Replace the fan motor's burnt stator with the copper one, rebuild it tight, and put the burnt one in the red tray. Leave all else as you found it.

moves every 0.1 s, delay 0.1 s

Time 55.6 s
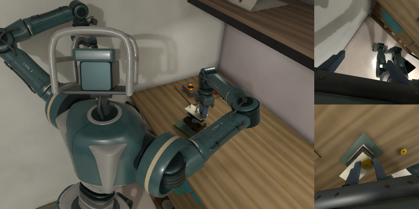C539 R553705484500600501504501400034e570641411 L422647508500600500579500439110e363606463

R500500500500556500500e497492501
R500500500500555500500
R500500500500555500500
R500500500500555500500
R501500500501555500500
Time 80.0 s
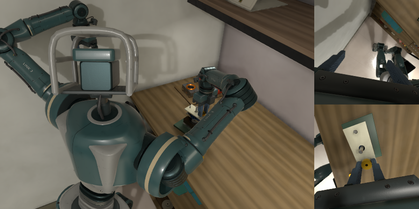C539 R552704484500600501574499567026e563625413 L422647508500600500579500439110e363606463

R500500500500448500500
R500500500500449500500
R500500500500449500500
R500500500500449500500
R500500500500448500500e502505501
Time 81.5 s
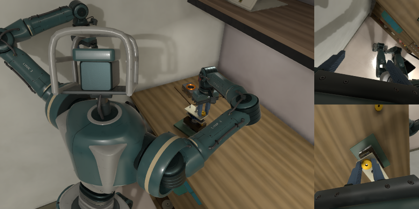C539 R553704484499600501411500455026e569638411 L422647508500600500579500439110e363606463

R500500501500448500500
R499500500500449500500
R499500500501449500500
R500500500500449500500e501502499
R500500500500452500500
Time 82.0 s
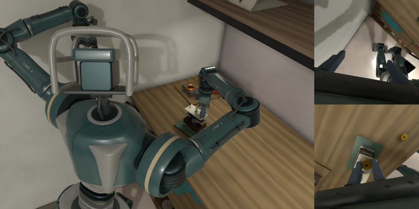C539 R553704484500600501486501401026e570641411 L422647508500600500579500439110e363606463

R500499500500470500500
R500498500500489500500
R500498500
hold
hold
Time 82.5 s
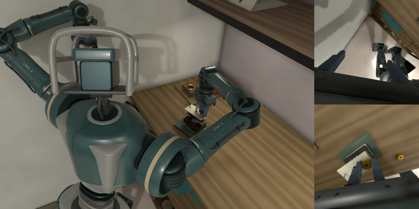C539 R553704484500600501532501405026e570641411 L422647508500600500579500439110e363606463

R500491500
R501483500500501500500
R505479497500504500500
R512481493500510500500
R523487488500521500500
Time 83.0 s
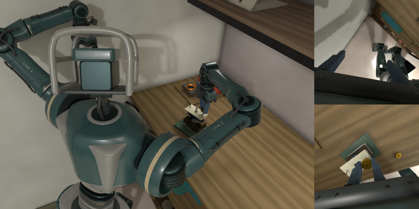C539 R553698484500600501530501405026e570639410 L422647508500600500579500439110e363606463

R532494484500532500500
R540499480500539500500
R544500478500542500500e512497475
R544502477500542500500e510496476
R541504479500541500500
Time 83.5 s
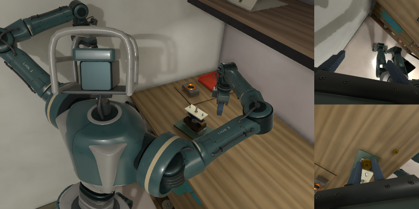C539 R571694475500600501471501404026e576637399 L422647508500600500579500439110e363606463

R533511483500534500500
R525520488500525500500
R516533492500514500500
R508543496
R503549498
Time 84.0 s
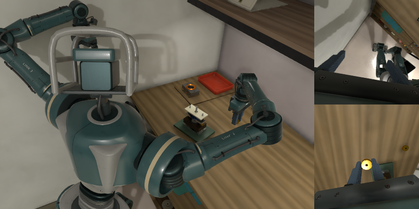C539 R587701467500600501426501433026e580640391 L422647508500600500579500439110e363606463

R501550500
R500546500
R499540500
R500529500
R500519500
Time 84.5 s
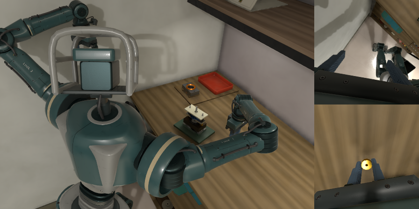C539 R589729466500600501425501434026e581652394 L422647508500600500579500439110e363606463

R500512500
R500510500
hold
R500502500500500500517
hold
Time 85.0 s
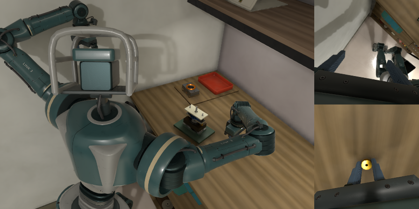C539 R589735466500600502425501434026e580656395 L422647508500600500579500439110e363606463

hold
hold
hold
hold
R500491501
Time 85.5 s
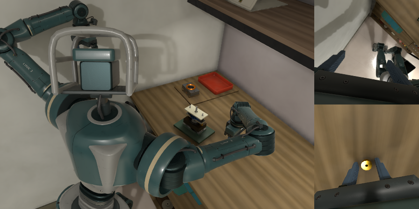C539 R589736466500600501425501434043e580656395 L422647508500600500579500439110e363606463

R500480500e500487499 Le500500500
R500469500
R500462500
R500458500
R500456499
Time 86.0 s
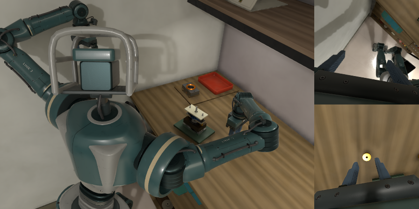C539 R589721466500600502425501434043e581649393 L422647508500600500579500439110e363606463

R499456499
R499457501
R494461504
R487467508499500500526
R476477514
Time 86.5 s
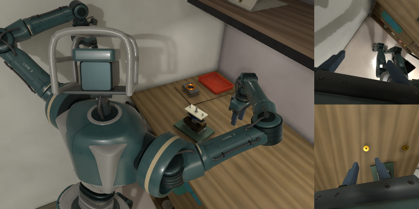C539 R587699467500600502425501434043e580640391 L422647508500600500579500439110e363606463

R467488521e489488519
R460496525
R457499526
R455500527
R455500527
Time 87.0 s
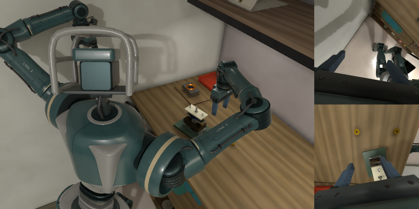C539 R567694479500600500425500434069e574635402 L422647508500600500579500439110e363606463

R457501526
R462503523501500500500
R472505517
R482506511
R492504506
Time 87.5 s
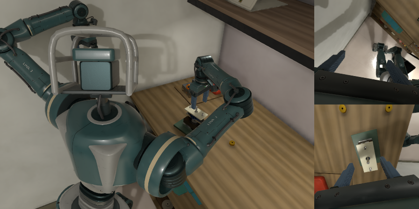C539 R547695491500600501425501434069e564635416 L422647508500600500579500439110e363606463

R498501502
R500499500500500500500
hold
R500501500
R500507500
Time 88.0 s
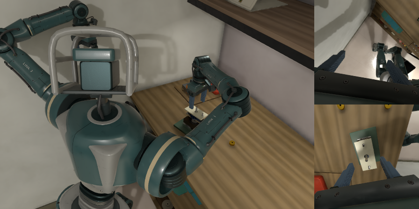C539 R546696492500600501425500434069e563636418 L422647508500600500579500439110e363606463

R500513499
R501520499
R501524500
R500521500
R499514500
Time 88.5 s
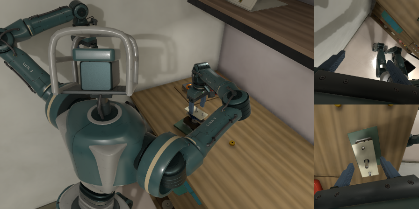C539 R546705491500600501425500434069e564639418 L422647508500600500579500439110e363606463

R500507500
hold
hold
R500500500500500500479
hold
hold
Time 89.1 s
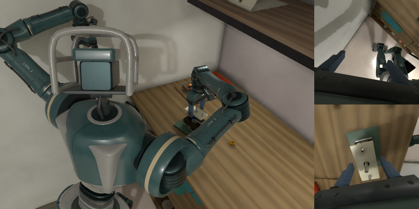C539 R546708491500600501425500434068e564641419 L422647508500600500579500439110e363606463

hold
hold
hold
R500500500500500500494
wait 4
R500491500
R500481500
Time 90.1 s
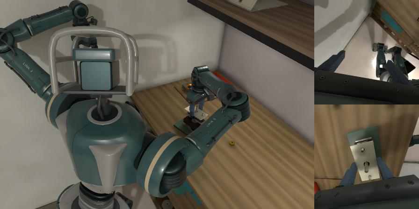C539 R546708491500600501425500434052e564641419 L422647508500600500579500439110e363606463

R500473500e497484498
R499470498
R496472492
R493479483
R488488471
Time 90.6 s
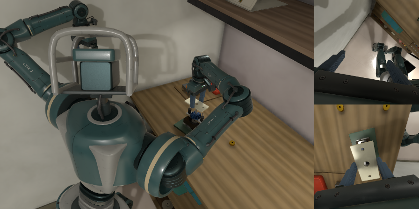C539 R545693489500600501425501434052e564634417 L422647508500600500579500439110e364606463

R484496460
R481501454
R480505454
R483514461e511497479
R488525470
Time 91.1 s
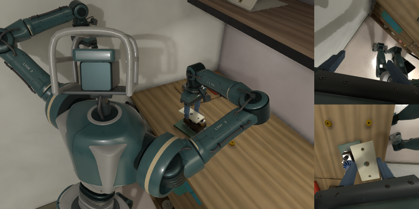C539 R536693467500600502425501434052e572629402 L422647508500600500579500439110e364606463

R493538482
R497548492
R499552498
R499551500
R500548501e499522511
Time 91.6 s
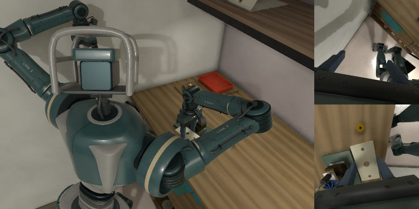C539 R533716461500600501425500434052e575637401 L422647508500600500579500439110e363606463

R500543500
R500532500
R500521500
R500514500
R500510500
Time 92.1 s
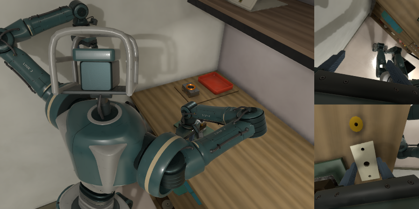C539 R533734461500600501425500434052e575647406 L422647508500600500579500439110e363606463

R500505500
R500501500500500500517
hold
hold
hold
